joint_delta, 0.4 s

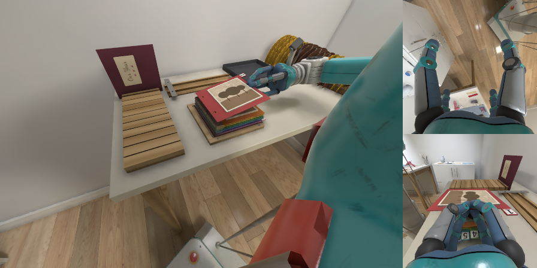R joints -22 50 8 87 143 -78 27, 291 -420 65, 43 90 -7, 62 -36 -70, 1, tips 0 -6 124, 8 0 124, 0 8 123, -8 0 123. L joints 80 105 -58 110 -67 103 -62, 343 467 347, 0 1 -100, 0 -100 -1, 126, tips 0 73 123, 73 0 123, 0 -73 123, -73 0 123. Torso joints 475. Base. Head -45 46. Camera 133 -57 248, 49 -49 -72, -71 -71 0

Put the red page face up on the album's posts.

R505496496490497496494499t500533470i460500456m500460458r539500459 B500500500 E501500
